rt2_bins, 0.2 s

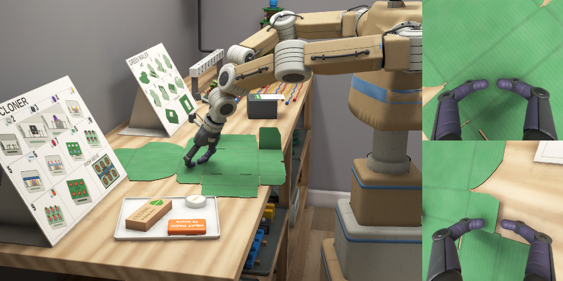R 568 -203 813, 40 32 -86, 12 -95 -30, 27, tips 0 -22 130, 0 21 131. L 576 27 802, 35 -27 -90, -61 -79 0, 13, tips 0 15 128, 0 -15 129. Base. Camera 439 1738 1409, 5 -95 -29, -100 -5 0

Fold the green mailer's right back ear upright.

0 129 131 124 128 128 128 202 128 128 128 128 128 128 128 129 127 128 128 128 224 128 128 128 128 128 129 128 128 128
